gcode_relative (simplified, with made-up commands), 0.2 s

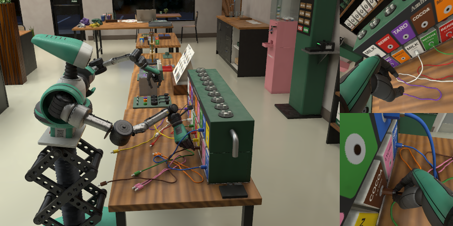R 657 -108 61, 54 12 -83, -10 -97 -20, 0, tips 12 44 123, 15 59 127, 6 45 63, -10 43 56, -22 41 51. L 466 332 264, 1 -1 -100, -98 -17 -1, 13, tips 15 -27 124, 15 -67 125, 7 -43 74, -10 -41 66, -21 -39 60. Base. Camera 483 -1735 875, 3 93 -36, 100 -4 -2

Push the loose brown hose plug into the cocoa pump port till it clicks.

T1 G91 G1 X1.4 Y-0.9 Z-0.7 A0.0 B0.0 C0.0 S0.2
T2 G91 G1 X-0.3 Y-0.1 Z0.1
